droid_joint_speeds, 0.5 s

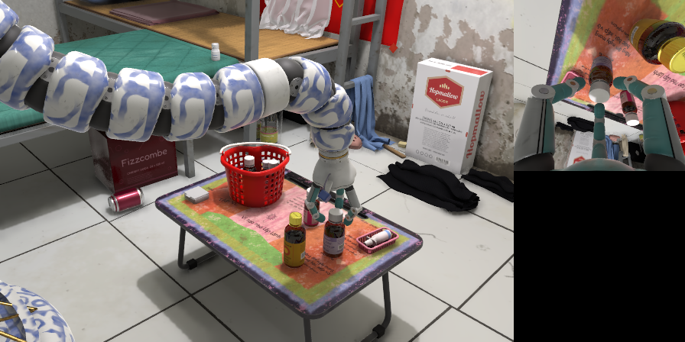R joints -23 11 26 13 44 -28 -96, 800 -341 366, 16 2 -99, 0 100 2, 48, tips 0 -32 147, 28 16 147, -27 16 146. Torso joints 278. Camera 42 -955 980, 58 67 -47, 75 -66 -1

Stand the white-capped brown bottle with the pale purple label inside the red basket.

[0.00, 0.00, 0.00, 0.00, 0.00, 0.00, 0.00, 0.91, 0.000, 0.027, -0.004, -0.027, -0.015, -0.004, 0.024, -0.015, -0.002, 0.000]
